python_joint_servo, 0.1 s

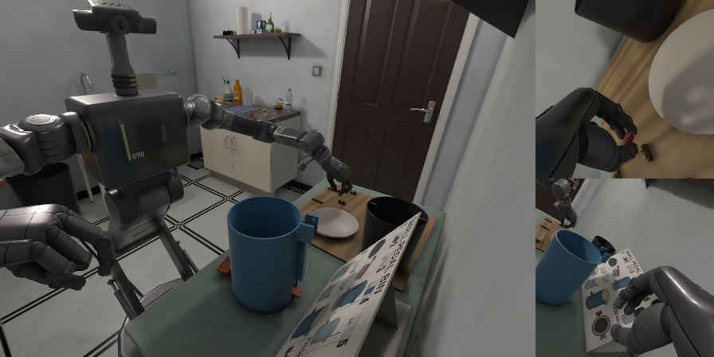R joints 77 66 -53 81 129 -72 -52, 505 -312 1139, 17 38 -91, 37 83 42, 20, tips 15 30 125, 24 64 125, 6 64 125, -10 40 66, -21 39 60. L joints 30 64 -27 99 38 -68 15, 502 486 912, 1 38 -93, -100 3 0, 8, tips 15 -34 125, 25 -56 125, 6 -59 125, -10 -40 63, -21 -39 57. Torso joints 310. Base. Camera 825 -353 1383, -56 70 -44, 78 63 1
right.servo_j([1.338, 1.151, -0.927, 1.418, 2.246, -1.261, -0.916])
right.gripper.move(0.020)
right.move_thumb(0.015, 0.030, 0.125)
right.move_index(0.024, 0.064, 0.125)
right.move_middle(0.006, 0.064, 0.125)
right.move_ring(-0.010, 0.040, 0.066)
right.move_little(-0.021, 0.039, 0.060)
left.servo_j([0.527, 1.121, -0.465, 1.732, 0.655, -1.188, 0.260])
left.gripper.move(0.008)
left.move_thumb(0.015, -0.034, 0.125)
left.move_index(0.025, -0.056, 0.125)
left.move_middle(0.006, -0.059, 0.125)
left.move_ring(-0.010, -0.040, 0.063)
left.move_little(-0.021, -0.039, 0.057)
torso.move(0.310)
base.move(0.000, 0.000, 0.000)

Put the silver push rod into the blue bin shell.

right.servo_j([1.341, 1.150, -0.927, 1.418, 2.245, -1.262, -0.914])
right.move_thumb(0.015, 0.029, 0.125)
right.move_middle(0.005, 0.064, 0.125)
left.servo_j([0.611, 1.154, -0.471, 1.758, 0.719, -1.261, 0.237])
left.gripper.move(0.000)
left.move_thumb(0.015, -0.037, 0.124)
left.move_index(0.023, -0.053, 0.125)
left.move_middle(0.006, -0.058, 0.124)
left.move_ring(-0.010, -0.040, 0.064)
torso.move(0.309)
